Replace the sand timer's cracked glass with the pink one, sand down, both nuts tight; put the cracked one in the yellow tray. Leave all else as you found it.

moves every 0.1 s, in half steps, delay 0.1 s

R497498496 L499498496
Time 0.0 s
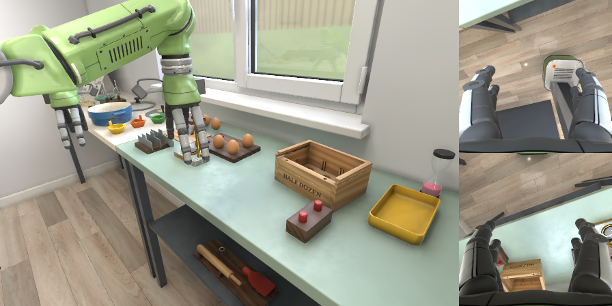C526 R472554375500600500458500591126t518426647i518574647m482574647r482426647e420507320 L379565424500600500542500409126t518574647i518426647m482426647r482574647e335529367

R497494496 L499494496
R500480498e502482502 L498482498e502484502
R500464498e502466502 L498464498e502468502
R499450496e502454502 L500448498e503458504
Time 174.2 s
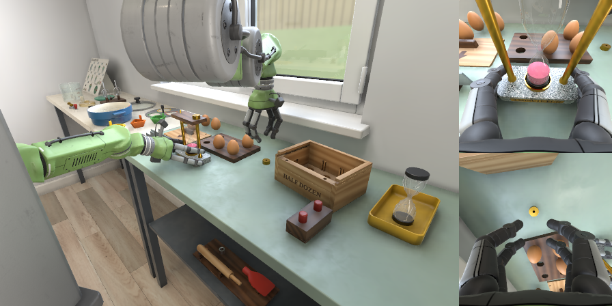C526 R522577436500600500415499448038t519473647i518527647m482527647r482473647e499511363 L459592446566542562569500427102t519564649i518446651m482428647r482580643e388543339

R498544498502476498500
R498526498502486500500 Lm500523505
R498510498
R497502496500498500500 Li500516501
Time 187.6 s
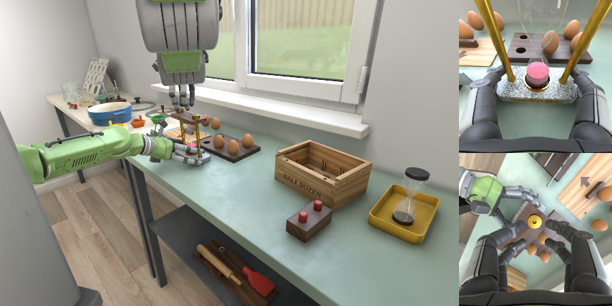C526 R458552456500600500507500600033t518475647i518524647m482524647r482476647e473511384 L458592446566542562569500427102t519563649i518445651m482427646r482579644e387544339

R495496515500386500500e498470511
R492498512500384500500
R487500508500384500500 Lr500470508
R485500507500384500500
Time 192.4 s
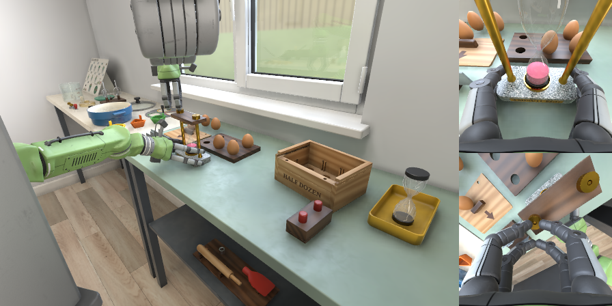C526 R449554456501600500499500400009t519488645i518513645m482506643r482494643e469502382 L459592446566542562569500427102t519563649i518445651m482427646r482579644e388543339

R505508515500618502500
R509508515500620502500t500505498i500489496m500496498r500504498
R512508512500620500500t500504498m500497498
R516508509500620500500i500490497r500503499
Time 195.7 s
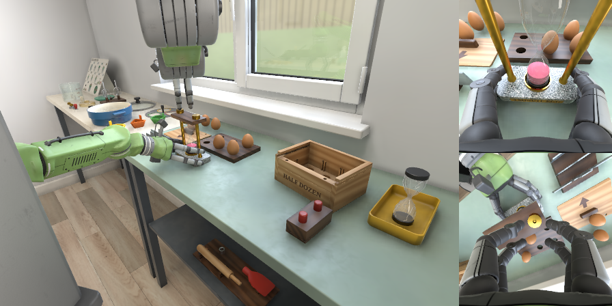C526 R458552458500600500466500594033t518475646i518525647m482524647r482476647e473509385 L458592446566542562569500427102t518563649i518445651m482428646r482579643e388543339

R488500510500382500500 Li500517501
R485498509502382500500 Lt500494501m500524506r500468509
R485498505502382500500
R484500499500384500500
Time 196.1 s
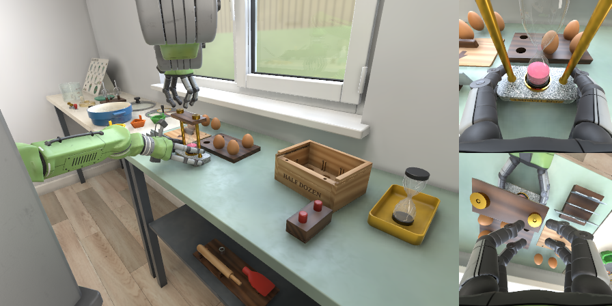C526 R455552461500600500406500535033t518475646i518525647m482524647r482476647e472505387 L458592446566542562569500427102t518563649i518445651m482428646r482579643e388543339

R483500495500384500500 Lt500495501
R482498493500382500500 Lr500469509
R484498489500382500500e493484495 Le500502502
R485500486500382500500e494484491 Lm500524505e500504502
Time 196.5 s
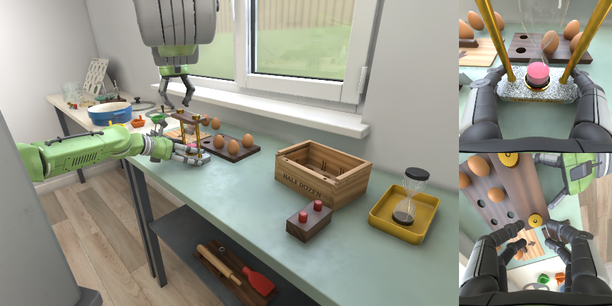C526 R451552461500600500412500452033t518475646i518525647m482524647r482476647e470502387 L458592446566542562569500427102t518563649i518445651m482428646r482579643e388543339

R489500482500382500500 Li500516501
R493500481500382500500 Lm500523505
R497500480500384500500
R500500478500382500500 Lt500496501r500470508
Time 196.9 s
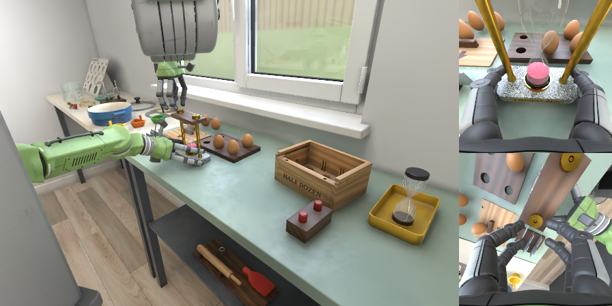C526 R449552457500600500479500402033t518475646i518525647m482524647r482476647e469500384 L458592446566542562569500427102t518563649i518445651m482428646r482579643e388543339

R504498479500382500500 Lm500522505
R507498481500382500500 Li500515501
R511500482500384500500 Lt500495501i500516501
R515500483500384500500 Li500517501m500524506r500469509
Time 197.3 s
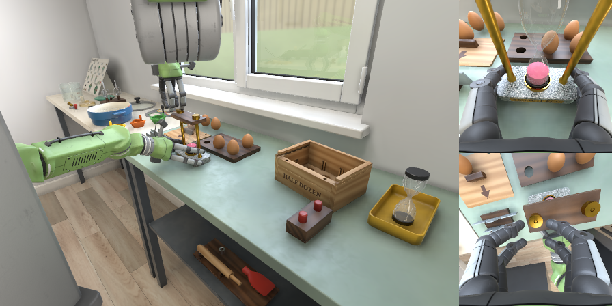C526 R450552454500600500560500420033t518475646i518525647m482524647r482476647e470499380 L458592446566542562569500427102t518563649i518445651m482428646r482579643e388543339

R518500489500382500500 Lt500494501r500468509
R519500491500382500500
R519502495500382500500 Lt500495501
R518504501500386500500
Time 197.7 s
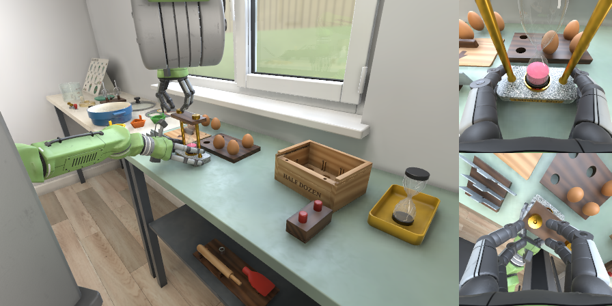C526 R453553452500600500600500493033t518475646i518525647m482524647r482476647e472497377 L459592446566542562569500427102t518563649i518445651m482428646r482579643e388543339

R515506503500402500500 Lr500469509
R511506502500422500500t500502500i500497500m500497500r500503500
R506502501500456500500t500508500i500491500m500491500r500508500e501500504
R504500499502484500500t500504500i500497500m500498500r500502500
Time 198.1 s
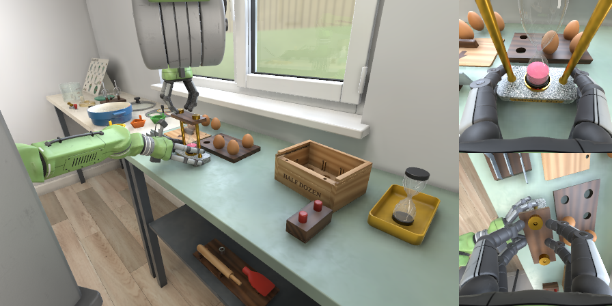C526 R456554453500600500583500555031t518476646i518523647m482523647r482477647e473494377 L459592446566542562569500427102t518563649i518445651m482428646r482579643e388543339

Rt500509498i500487496m500487496r500513496 Li500516501m500523505
R499498496500500500500t500519492i500471487m500471487r500529487
Rt500524489i500466483m500467483r500533483
Rt500515493i500476488m500481490r500519491 Lt500496501r500470508
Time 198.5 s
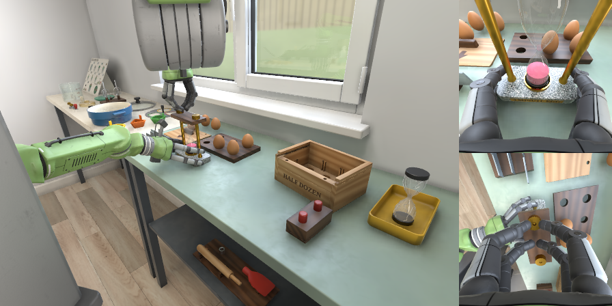C526 R456554453500600500582500558010t518487644i518513645m482505642r482494641e473495377 L459592446566542562569500427102t518563649i518445651m482428646r482579644e388544339

R499502496t500516492i500475486m500484491r500516491
Ri500474486m500483491r500517491 Lm500522505
Rt500517492i500473485m500482490r500518490
Rt500518491i500472484m500480489r500519489 Lt500495501m500523506r500469509
R499502494500506500500t500519490i500471483m500479488r500520488 Li500517501m500524506
R495504493500530500500i500470482m500479487r500521487
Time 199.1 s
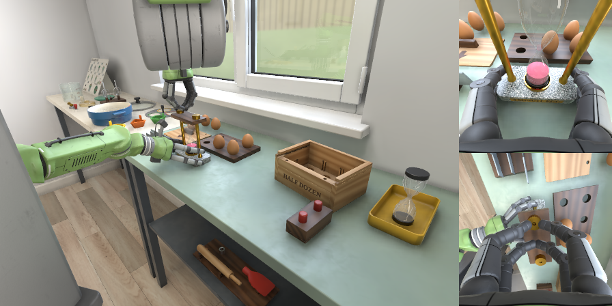C526 R456554453500600501582500557010t518487644i518513645m482505642r482495641e473495377 L459592446566542562569500427102t518563649i518445651m482428646r482579643e387544339

R492504491498558500500
R486506490498586500500
R482506491498608500500r500521488
R481506493500618500500i500470483
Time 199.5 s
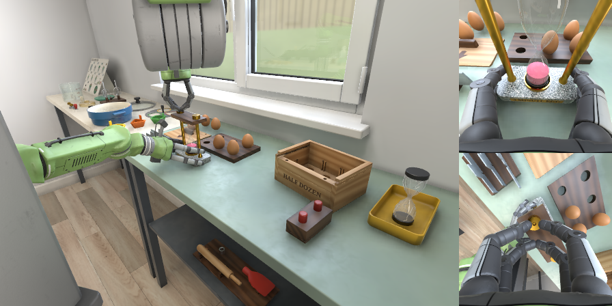C526 R455554452500600501599500514010t518487644i518513645m482505642r482495641e473497377 L459592446566542562569500427102t518563649i518445651m482428646r482579643e388544339

R479506498498620500500
R480506502498618500500
R483506505498618502500
R485506507500618502500
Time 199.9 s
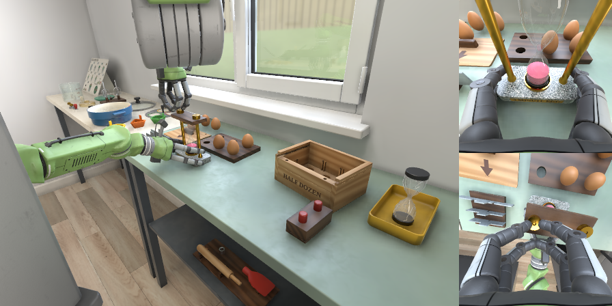C526 R451554453501600501575500434010t518487644i518513645m482505642r482495641e471501378 L459592446566542562569500427102t518563649i518445651m482428646r482579643e388544339

R486506511500620500500
R490506512498620502500i500471483m500480488r500520488
R494506513498620502500 Lm500523505
R499506514500620502500
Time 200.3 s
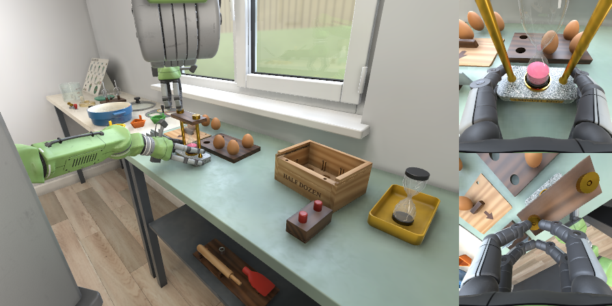C526 R449554456500600500499500400010t518487644i518512645m482505642r482495641e469503381 L459592446566542562569500427102t518563649i518445651m482428646r482580643e388544339

R500506514500620502500
R504506513500620502500
R508506511500618502500
R512506508500620500500 Li500516501
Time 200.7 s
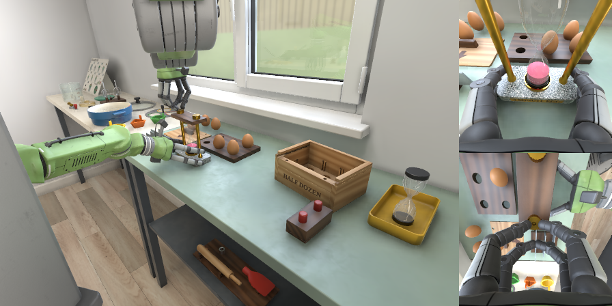C526 R450554459500600500423500436010t518487644i518512645m482505642r482495641e469503385 L459592446566542562569500427102t518563649i518445651m482428646r482579643e388544339

R513506506500620500500
R514506501500620502500i500470483m500479487r500521488
R516506499500620502500
R517506495500620500500
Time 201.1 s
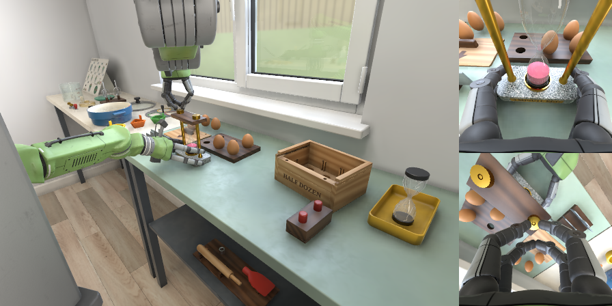C526 R454554461500600500401500516009t518486644i518512645m482505642r482495641e471505387 L459592446566542562569500427102t518563649i518445651m482428646r482580643e388544339

R517506491502620500500
R514506487502620500500
R511506484500620500500 Lm500522505
R509506482500620500500 Lr500469508
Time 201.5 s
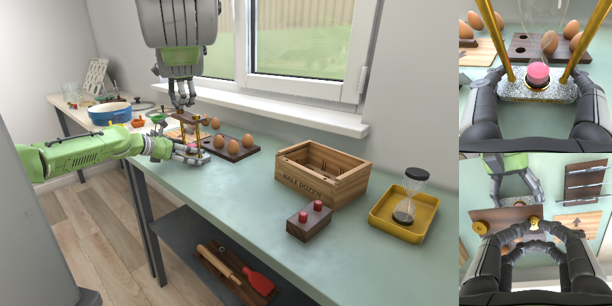C526 R457554459500600500447500585009t518486645i518512645m482505642r482495641e472508386 L459592446566542562569500427102t518563649i518445651m482428646r482580643e388544339

R505506481500616500500
R501506482500600500500
R499506484500580500500r500521487 Li500517501m500523506
R498506488500546500500t500514494i500480489m500487493r500513493 Lt500494501m500524506r500468509
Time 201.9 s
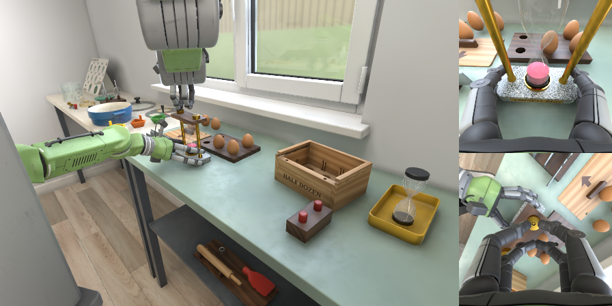C526 R458554456500600500521500598009t518486645i518512645m482505642r482495641e473512384 L459592446566542562569500427102t518563649i518445651m482428646r482579643e388544339

R497506494500518498500t500500499i500498498m500505501r500495501 Li500518501
Rt500490502i500511502m500518505r500482505 Lm500525506r500467509
Rt501489503i500514503m500519505r500482505
R499506496500500500500t501487504i500515503 Lr500468509
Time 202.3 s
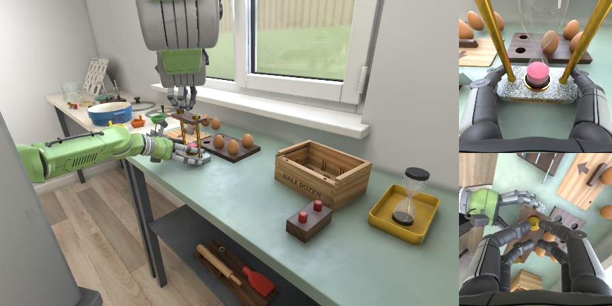C526 R458554456500600500534500594015t518485644i518516645m482514645r482485645e473513383 L459592446566542562569500427102t518563649i518445651m482428646r482579643e388544339

R499506494t501486504i500506501r500494501 Lm500524505
Rt501486503m500502500 Li500517501
Rt500485503 Lt500495501m500523505
R499506494t500485504 Li500516501r500468509
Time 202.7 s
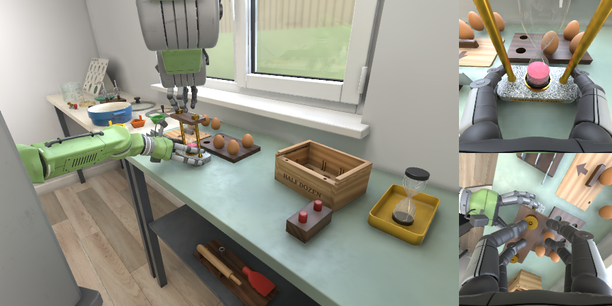C526 R458554456499600501534500594030t519479645i518526647m482524647r482476647e473513383 L459591446566542563569500428102t519563649i518446651m482428647r482580643e387544339

Rt500494502 Lm500522505r500469509
R500490498t500505499 Li500515501
R502486498500496500500t500508498
R502486500500474500500 Lt500496501m500521505
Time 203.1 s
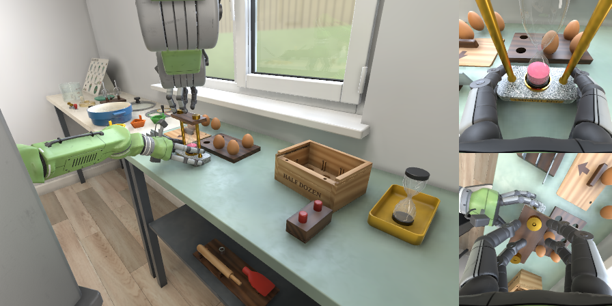C526 R457554455500600500534500594038t519471647i518525647m482524647r482476647e473513383 L459592446566542562569500427102t519563649i518445651m482428646r482580643e387544339

R503488504500446500500 Lr500470509
R502492510500418500500
R500494514500400500500
R496498513500390500500 Lt500495501
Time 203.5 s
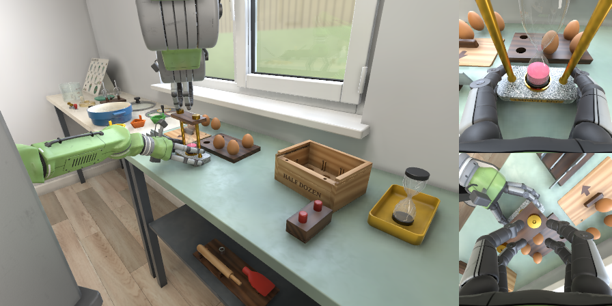C526 R458552457500600500489500599035t519475646i518525647m482524647r482476647e473511384 L458592446566542562569500427102t519564649i518445651m482428646r482580643e387544339

R494498511502388500500
R490500510502390500500
R487498508500390500500
R485498505500390500500
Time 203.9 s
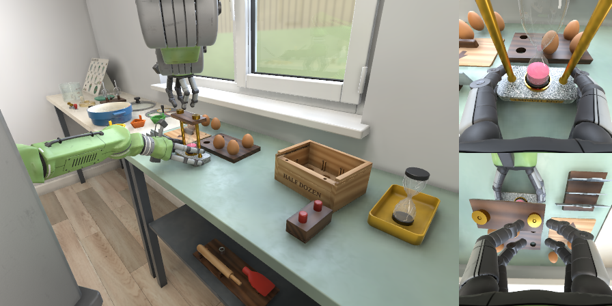C526 R456552460500600500421500561035t519475646i518525647m482524647r482476647e472507386 L458592446566542562569500427102t519564649i518445651m482428646r482580643e387544339

R484500501500390500500
R484500499500390500500e492482501
R485500495500390500500e494480499 Le503494504
R484498491500388500500
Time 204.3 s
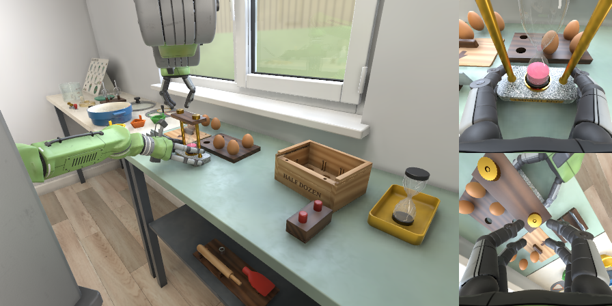C526 R452552461500600500401500485035t519475646i518525647m482524647r482476647e471503387 L458592446566542562569500427102t519564649i518445651m482428646r482580643e388543339

R485500486500388500500
R487498486500390500500
R491500483500390500500
R495500481500390500500
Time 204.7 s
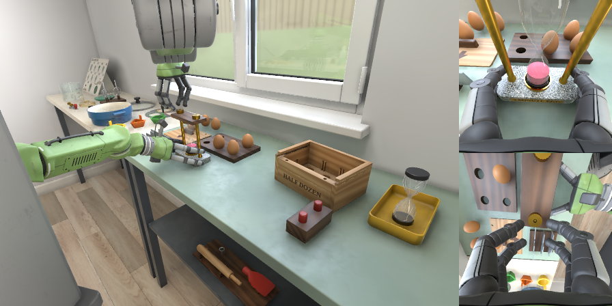C526 R449553459500600500443500418035t519475646i518525647m482524647r482476647e469501386 L458592446566542562569500427102t519564649i518445651m482428646r482580643e388543339

R497500480500390500500
R500500478500390500500
R502500479500388500500
R509502480500388500500
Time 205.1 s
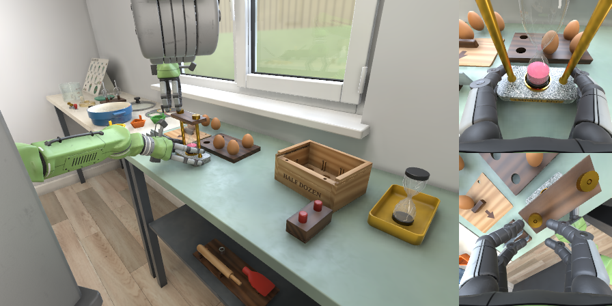C526 R449553455500600500520500402035t519475646i518525647m482524647r482476647e469501382 L458592446566542562569500427102t519564649i518445651m482428646r482580643e388543339

R511504484500392500500
R512506486500408500500
R508506490500428500500
R505504493500458500500
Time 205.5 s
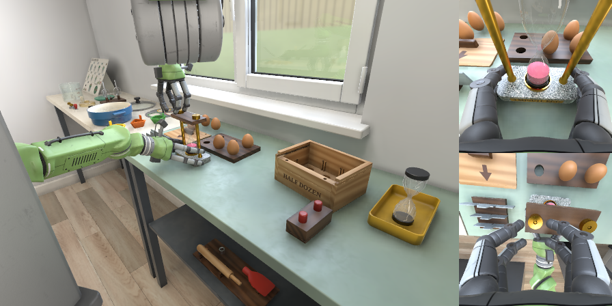C526 R451554453500600501580500439035t519475646i518525647m482524647r482476647e471500378 L458592446566542562569500427102t519564649i518445651m482428646r482580643e388543339

Rt500502500i500496499m500497500r500503500
R502498498t500505500i500494499m500495500r500505500
Ri500494500m500495500r500505500
R502498498500500500500t500505500i500495500m500495500r500505500
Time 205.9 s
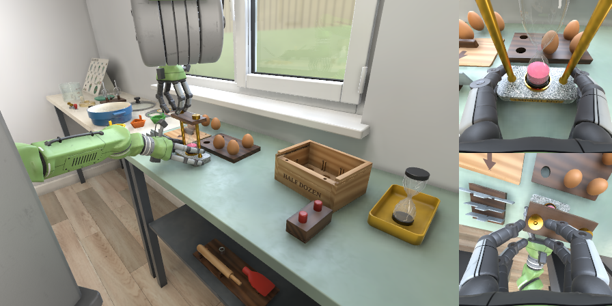C526 R451555452500600500586500450027t519478646i518521646m482521647r482479647e471500378 L459592446566542562569500427102t519564649i518445651m482428646r482580643e388543339

Rt500505500i500495500m500495500r500505500
Rt500505500i500495500m500495500r500505500
Rt499500500i500500499m500495500r500505500
Rt500499500m500495500r500505500
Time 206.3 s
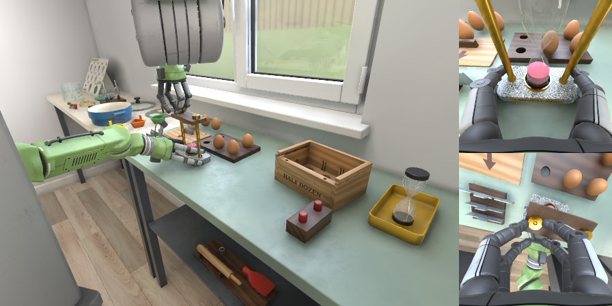C526 R451555452500600500586500450020t519482647i518518647m482516647r482485647e471500378 L459592446566542562569500427102t519564649i518445651m482428646r482580643e388543339

Rt500502499i500497499m500499499r500501499
Rt500508498i500489497m500493497r500507497
hold
hold
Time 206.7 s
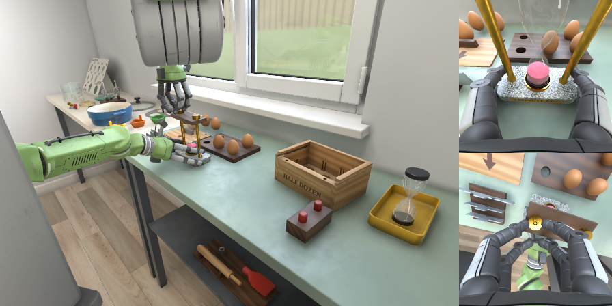C526 R451555452500600500586500450017t519483646i518517646m482510645r482490645e471500378 L459592446566542562569500427102t519564649i518445651m482428646r482580643e388543339

Rm500497499r500503499
Rt500505498i500491497
Rt500504499i500491498m500496499r500504499
R498504498500504500500t500504499i500490497m500495498r500505498
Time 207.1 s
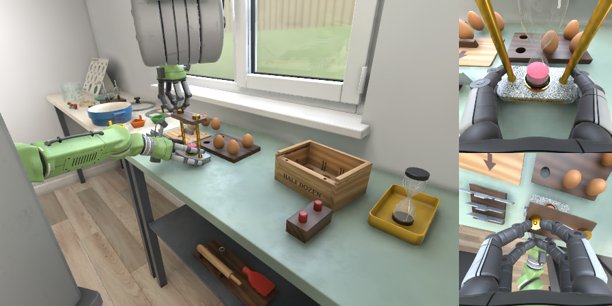C526 R451554452500600501586500450010t518489645i518514645m482507644r482493644e471500378 L459592446566542562569500427102t519564649i518445651m482428646r482580643e388543339

R494504501500528500500t500505498i500489496m500494497r500506497
R492506503498558500500t500505498i500487495m500493497r500507497
R489508508498588502500t500506498i500486495m500492497r500508497
R488508512500610502500t500507497i500485494m500491496r500509496
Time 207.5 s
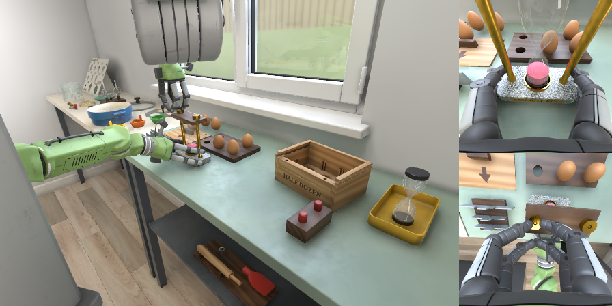C526 R450554453500600500569500427009t518489645i518514646m482506644r482494644e471500379 L459592446566542562569500427102t519564649i518445651m482428646r482580643e388543339

R491508516500618500500t500508496i500483493m500490495r500510495
R495508517500620500500t500509496i500482493m500489495r500511495
R499508518500620502500i500481492m500488494r500512494
R505508517500620502500t500511495i500479491m500487493r500513493
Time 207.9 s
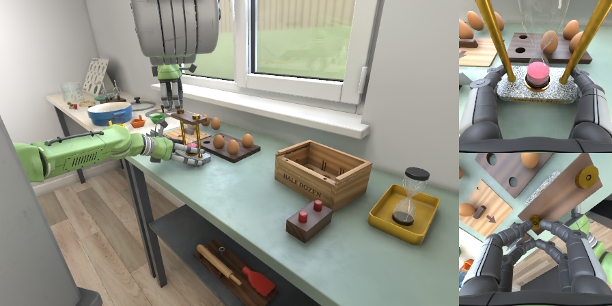C526 R449554457501600500490500400009t518489645i518514646m482506644r482494644e469502383 L459592446566542562569500427102t519564649i518445651m482428646r482580643e388543339

R509508517500620502500i500478490m500486492r500514492 Lm500520505
R513508514502622502500t500512494i500477490m500485492r500515492 Li500514501
R516510511502622502500t500513493i500476489m500484491r500516491
R519510507500620500500t500514493i500475488m500482491r500517491
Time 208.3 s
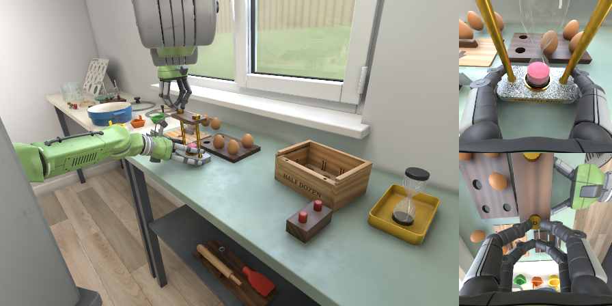C526 R451554460500600500417500444009t518489645i518514645m482505643r482495643e470502386 L459592446566542562568500427102t519564649i518445651m482428646r482580643e388543339

R521512502500620500500t500515493i500474488m500481490r500519490
R522512500502622500500t500516492i500473487m500480489r500520489
R521512494502622500500t500517492i500472486m500479488r500521488
R521512490500618500500t501518491i500471485m500478487r500522487
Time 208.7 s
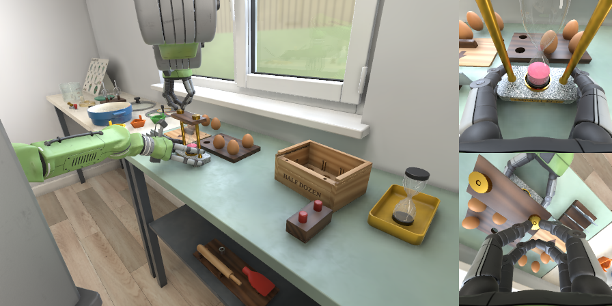C526 R455554460500600500404500526009t517488645i518513645m482505643r482495643e471505387 L459592445566542562568500427102t519564649i518445651m482428646r482580643e388543339

R516514489500602500500t501519490i500471484m500477486r500523486
R512512488500580498500t501520490i500470483
R506512491500548498500t502521489i500469482m500475485r500525485
Ri500467481m500474484r500526484
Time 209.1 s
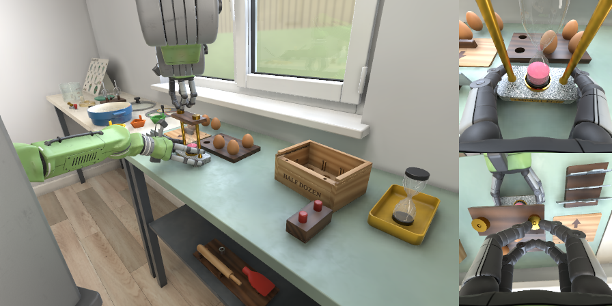C526 R457554459500600500439500580009t516488645i518513645m482505643r482495643e473508385 L459592445567542562568500427102t519564649i518446651m482428646r482580643e388543339

Rt502523488i500467480m500474483r500527483
Rt502523487i500465479m500473482r500528482
Rt502524487i500465478m500472481r500528481
Rt502525486i500464477m500471480r500529480
hold
R501512494t502517491i500473485m500481488r500519488
R501510494t501500498i500495496m500503499r500497499
R501508494t501488501i500511501m500519503r500481503
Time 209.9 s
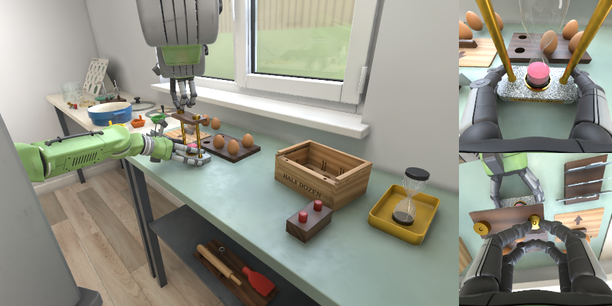C526 R457554459499600500442499581009t516488645i518513645m482505643r482495643e473508385 L459592446566542562568500427102t519564649i518446651m482428646r482580643e388543339

R501504494t501485502i500514502m500520504r500480504 Lt500497501i500511501m500515504r500477508
R501498494t501483503i500516502 Lt500499500i500504500m500505501r500492503
R501490496t501496501i500508501m500505501r500495501 Lt500501500i500499500m500499500r500501500
R502482498t501497500i500506500m500506500r500494500 Lt500501500i500499500m500499500r500501499
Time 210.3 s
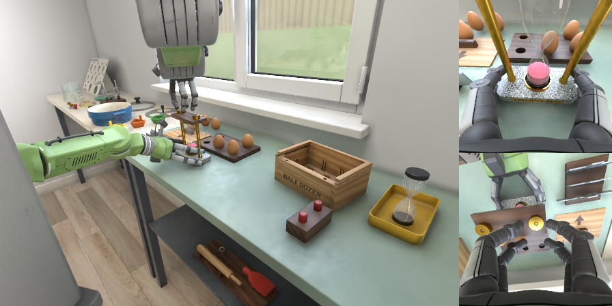C526 R457554459500600500443500582038t518472647i518526646m482524647r482476647e473509385 L459592446566542562569500427104t519564649i518445651m482427646r482581643e388543339

R501476496t501493500i500508500m500511500r500489500 Lt500502500i500498501m500499500r500501499
R502464487t500489500i500510500m500513500r500487500 Lt500502501i500498501m500498500r500501499
R506454475 Lt500508498i500491498m500495498r500505496
R510450454e507484470 Lt500515493i500480492m500490494r500510492e500502502
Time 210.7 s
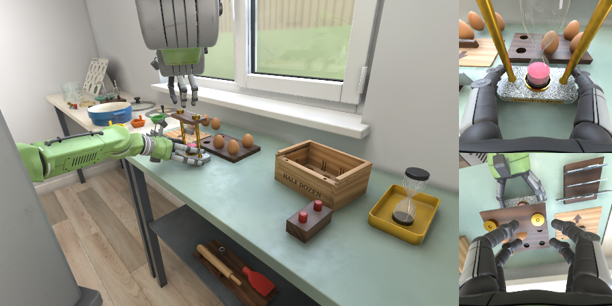C526 R458548457500600500443500582055t518464647i518535646m482534647r482465647e473507385 L458591446566542562569500427110t519567649i518442651m482424646r482583641e388543339

R513450437e512476451 L499500496t500520489i500473488m500486491r500515490e500504502
R515456434e511470447 L494494491t500516490i500477488m500489492r500511493e500504500
R514464443m500501500e510468454 L487488484r500504498e499502494
R509476460e509474468 L475484474i500493495m500498498r500498501e490496469
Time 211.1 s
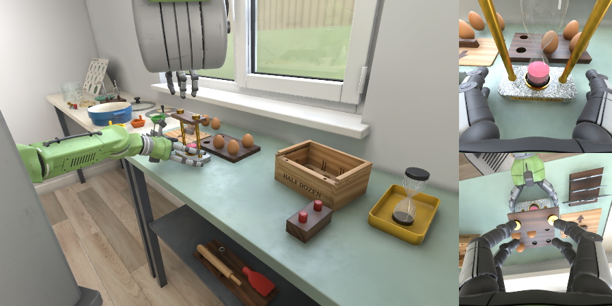C526 R460539446500600501443499582059t518462647i518538646m482537647r482463647e475504375 L458591445566542562569500427126t519588638i518415640m482411637r482597632e387543338

R506486475e505482481 L468478467r500496502e488492457
R502492489 L463474464r500495503
R501498496 L463466464r500496503
L463456464r500497502
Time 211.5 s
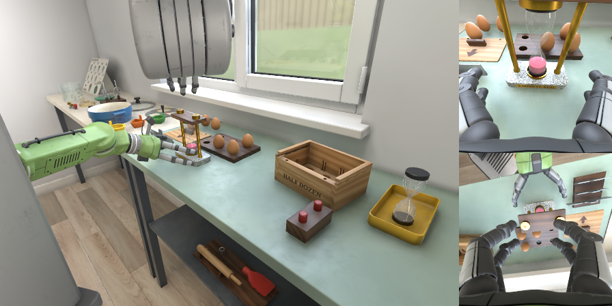C526 R461536441500600500443500582059t518462647i518538646m482538647r482463647e476500370 L451586438566542562569500427126t519590636i518411637m482410636r482592635e385542330

L463444462
L465440464
L472444468
L480458477
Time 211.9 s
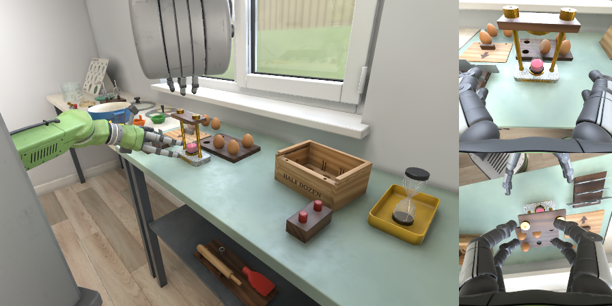C526 R461536441500600500443500582059t518462647i518538646m482538647r482463647e476500370 L443575431566542562569500427126t519590636i518411636m482410636r482590636e384538318

L487474486
L495488495
hold
hold
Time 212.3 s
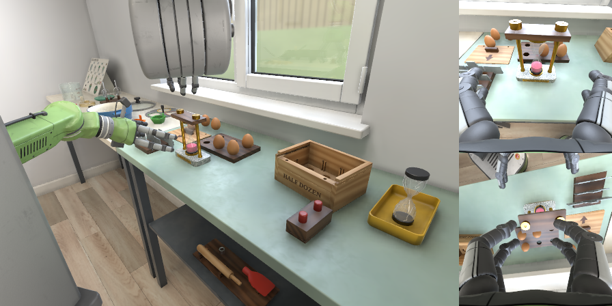C526 R461536441500600500443500582059t518462647i518538646m482538647r482463647e476500370 L440570429566542562569500427126t519590636i518411636m482410636r482590636e385537314

hold
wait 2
L501500496
hold
hold
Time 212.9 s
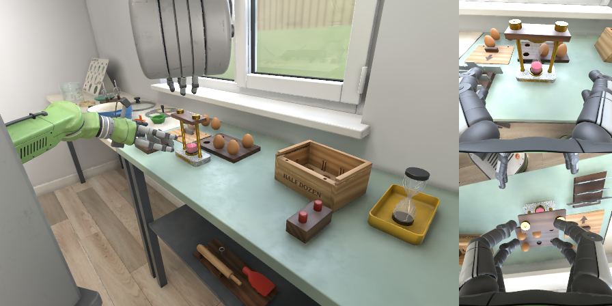C526 R461536441500600500443500582059t518462647i518538646m482538647r482463647e476500370 L440570429566542562569500427126t519590636i518411636m482410636r482590636e385537314

hold
hold
hold
hold
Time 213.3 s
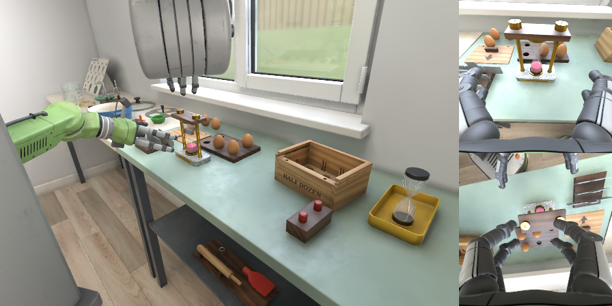C526 R461536441500600500443500582059t518462647i518538646m482538647r482463647e476500370 L440570429566542562569500427126t519590636i518411636m482410636r482590636e385537314

hold
hold
hold
hold
